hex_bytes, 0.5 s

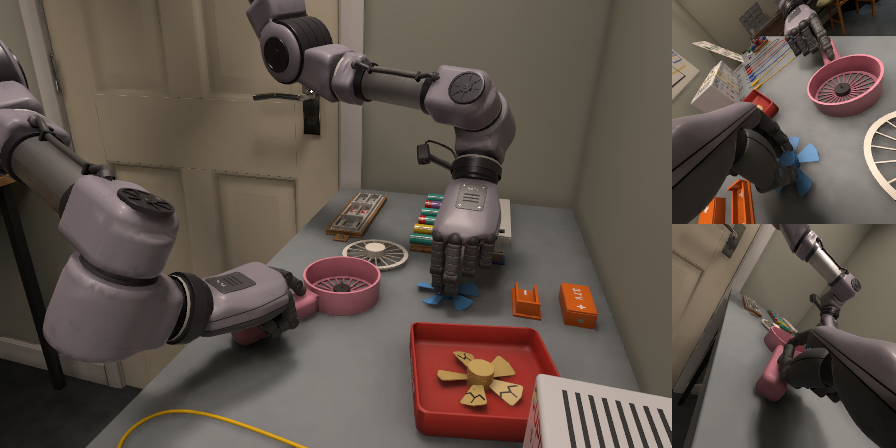R -78 335 474, 28 89 35, 63 -45 64, 0, tips 32 79 92, 26 110 121, 5 41 64, -11 38 58, -27 36 54. L 149 320 566, 0 100 0, 39 0 92, 18, tips 15 -27 124, 22 -60 126, 5 -61 125, -11 -40 64, -27 -38 57. Base. Camera 343, 0 38 92, 100 0 0

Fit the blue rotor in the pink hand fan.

800800800800800800FFF8018117FA8008008008008008008008008008008008009017935E07FB7FF822F848047E87F77FF8217EC8008167F77FF8027CE7FF7F97D2800800800
